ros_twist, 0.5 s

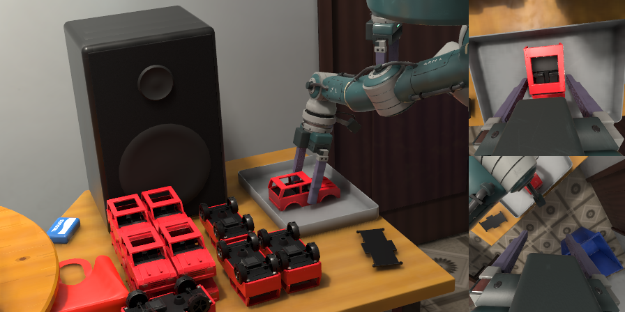R 294 -35 239, 0 0 -100, 0 -100 0, 80. L 446 65 26, 18 18 -97, 70 -71 0, 80. Camera -103 1465 767, 41 -82 -40, -90 -42 -7

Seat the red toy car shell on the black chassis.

right_twist: {linear: {x: 0.000, y: 0.000, z: 0.000}, angular: {x: 0.00, y: 0.00, z: 0.00}}
right_gripper: {position: 0.080}
left_twist: {linear: {x: 0.001, y: -0.001, z: 0.001}, angular: {x: 0.00, y: 0.00, z: 0.00}}
left_gripper: {position: 0.076}
